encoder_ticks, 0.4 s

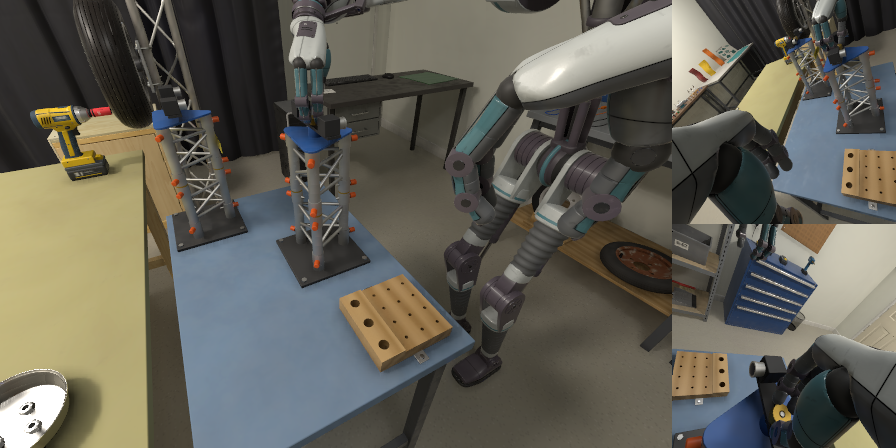R joints 86 55 -78 117 80 -54 2, 604 -96 1087, 2 4 -100, 51 86 4, 18, tips 21 37 153, 34 76 155, 9 75 154. L joints 39 77 -20 117 92 -66 -15, 562 380 1134, 0 0 -100, -70 71 0, 48, tips 21 -24 153, 34 -92 155, 10 -93 155. Torso joints 546. Base. Camera 797 528 1283, -29 -75 -60, -93 36 -1
3029,2673,1164,3384,2964,1432,2071,18,21,37,153,34,76,155,9,75,154,2497,2922,1819,3378,3098,1294,1878,48,21,-24,153,34,-92,155,10,-93,155,546,0,0,2048

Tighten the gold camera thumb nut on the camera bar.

2933,2634,1259,3487,2603,1214,2615,3,22,48,150,33,70,153,9,71,152,2498,2921,1819,3378,3098,1294,1878,49,21,-24,153,34,-92,155,10,-93,155,546,0,0,2048
